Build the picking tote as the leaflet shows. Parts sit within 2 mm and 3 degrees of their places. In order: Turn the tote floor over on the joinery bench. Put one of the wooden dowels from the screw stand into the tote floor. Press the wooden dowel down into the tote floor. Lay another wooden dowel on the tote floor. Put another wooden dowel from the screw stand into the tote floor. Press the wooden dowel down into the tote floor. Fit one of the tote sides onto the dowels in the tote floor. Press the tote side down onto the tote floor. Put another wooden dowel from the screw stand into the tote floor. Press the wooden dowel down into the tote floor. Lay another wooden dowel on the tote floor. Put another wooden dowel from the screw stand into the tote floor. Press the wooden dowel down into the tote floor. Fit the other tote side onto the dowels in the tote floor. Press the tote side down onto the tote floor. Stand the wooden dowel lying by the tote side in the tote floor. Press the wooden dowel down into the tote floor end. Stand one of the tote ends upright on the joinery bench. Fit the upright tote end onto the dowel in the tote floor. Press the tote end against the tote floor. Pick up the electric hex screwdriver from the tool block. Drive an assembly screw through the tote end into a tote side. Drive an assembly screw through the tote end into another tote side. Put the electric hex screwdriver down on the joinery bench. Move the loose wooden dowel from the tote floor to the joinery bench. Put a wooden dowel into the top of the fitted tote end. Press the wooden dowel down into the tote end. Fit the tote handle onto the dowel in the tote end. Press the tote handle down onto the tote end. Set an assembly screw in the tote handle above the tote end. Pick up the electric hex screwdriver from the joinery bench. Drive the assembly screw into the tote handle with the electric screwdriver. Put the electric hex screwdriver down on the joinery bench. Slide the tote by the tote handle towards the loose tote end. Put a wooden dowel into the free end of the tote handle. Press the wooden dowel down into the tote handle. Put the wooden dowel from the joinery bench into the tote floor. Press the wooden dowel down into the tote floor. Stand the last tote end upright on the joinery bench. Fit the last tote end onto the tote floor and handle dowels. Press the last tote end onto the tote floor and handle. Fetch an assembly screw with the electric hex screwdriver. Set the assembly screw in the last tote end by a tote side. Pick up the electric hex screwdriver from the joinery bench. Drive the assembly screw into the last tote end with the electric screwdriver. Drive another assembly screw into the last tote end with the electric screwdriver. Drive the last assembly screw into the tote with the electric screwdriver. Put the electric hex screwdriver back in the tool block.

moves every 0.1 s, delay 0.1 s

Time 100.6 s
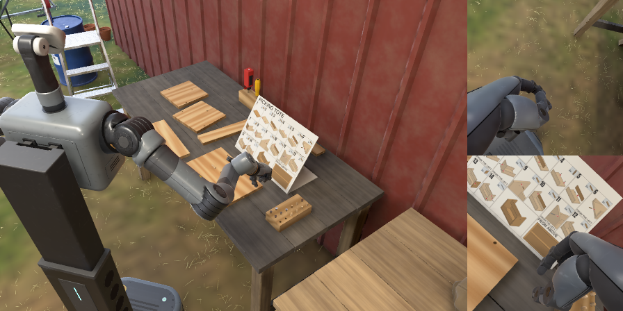C541 R528790534501600502571498570010t517526624i525561625m506544574r487540567e484709436 L328793571584554504551422464000t535422594i529391621m506459565r487463560e255697500

R538508462501489500500t500504500i500501500m500500501r500499500
R538508462501489500500t500502500r500500501
R538508463500489500500m500500501r500500501
R536507466500490500500
R535505468501491499500e515482527
